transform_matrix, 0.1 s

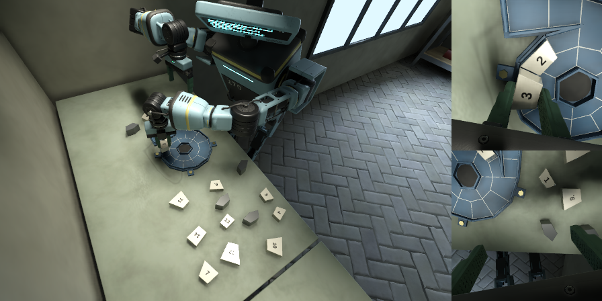R 371 -146 230, 1 0 -100, 0 -100 0, 110. L 561 -52 69, 0 -1 -100, -85 53 -1, 31. Base. Camera 859 489 768, -51 -37 -78, -66 75 8
right matrix: 1.000 0.000 0.007 0.371 0.000 -1.000 0.004 -0.146 0.007 -0.004 -1.000 0.230; gripper: 0.110
left matrix: -0.532 -0.847 0.002 0.561 -0.847 0.532 -0.014 -0.052 0.011 -0.009 -1.000 0.069; gripper: 0.031
base: 0.000 0.000 0.000

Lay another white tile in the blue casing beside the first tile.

left matrix: -0.524 -0.851 0.002 0.562 -0.851 0.524 -0.014 -0.050 0.011 -0.009 -1.000 0.067; gripper: 0.000
